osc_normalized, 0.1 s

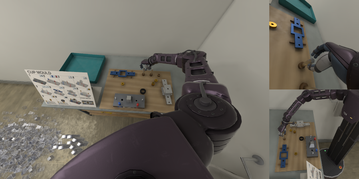R 548 -360 99, 0 0 -100, 95 31 0, 28, tips 13 20 104, 20 61 105, 5 61 105, -8 34 55, -18 33 49. Base. Head -28 62. Camera 108 -34 722, 41 -22 -88, -47 -88 0

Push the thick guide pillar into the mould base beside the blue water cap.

[-0.002, 0.000, -0.022, 0.000, 0.000, 0.000, 0.36, 0.000, -0.008, -0.002, 0.000, 0.000, 0.000, 0.000, 0.000, 0.000, 0.000, 0.000, 0.000, 0.000, 0.000, 0.000, 0.000, 0.000, 0.000, 0.000, 0.000]
